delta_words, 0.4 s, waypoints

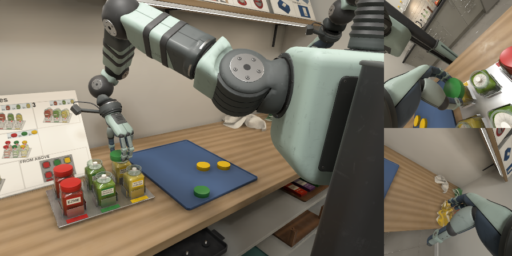R 397 89 907, 0 100 0, -4 0 100, 81, tips 13 -10 103, 18 89 104, 3 90 105, -11 90 102. L -186 342 709, 0 100 0, -77 0 64, 45, tips 12 -9 104, 20 -66 106, 6 -66 105, -8 -36 47. Base. Camera 485, 2 33 94, 100 -7 0

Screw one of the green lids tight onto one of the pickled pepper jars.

R right 0 L left 15 up 3 near 25 ccw 16 close 15t501482497i499509499m500510497r500500500 B500500500
